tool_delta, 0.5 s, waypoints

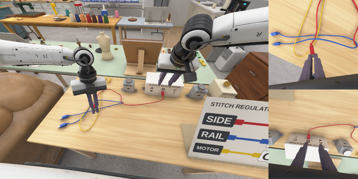R 151 326 339, 1 94 33, -99 -3 12, 38. L -195 425 244, -5 95 -30, 88 18 43, 7. Base. Head 6 48. Camera 1347, 0 74 67, 100 0 0

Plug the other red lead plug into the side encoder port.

R518543506495494507500 L544533472512476444493 B500500500
